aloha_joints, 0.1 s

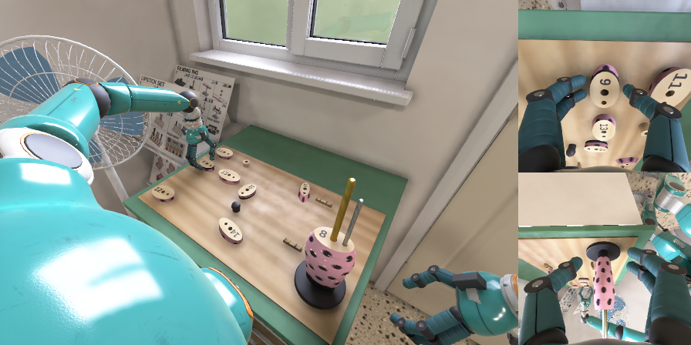R joints 72 81 -56 113 -67 62 30, 428 -180 122, -10 55 -83, -98 -19 0, 64, tips 0 -41 145, 12 40 147, -12 40 147. L joints 63 86 -59 67 -73 70 -2, 487 555 31, 2 -14 -99, 99 10 0, 53, tips 0 35 145, 12 -35 146, -12 -34 147. Torso joints 411. Base. Camera 118 -119 564, 55 55 -63, 71 -71 -1
[1.095, 1.505, -1.029, 1.161, -1.280, 1.216, -0.035, 0.42, 0.000, 0.035, 0.145, 0.012, -0.035, 0.146, -0.012, -0.034, 0.147, 1.261, 1.414, -0.976, 1.977, -1.162, 1.082, 0.519, 0.51, 0.000, -0.041, 0.145, 0.012, 0.040, 0.147, -0.012, 0.040, 0.147, 0.411, 0.000, 0.000, 0.000]

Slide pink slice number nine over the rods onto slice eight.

[1.092, 1.498, -1.030, 1.155, -1.281, 1.210, -0.036, 0.38, 0.000, 0.033, 0.145, 0.012, -0.032, 0.146, -0.012, -0.032, 0.147, 1.260, 1.414, -0.976, 1.977, -1.162, 1.082, 0.519, 0.51, 0.000, -0.041, 0.145, 0.012, 0.040, 0.147, -0.012, 0.040, 0.147, 0.411, 0.000, 0.000, 0.000]
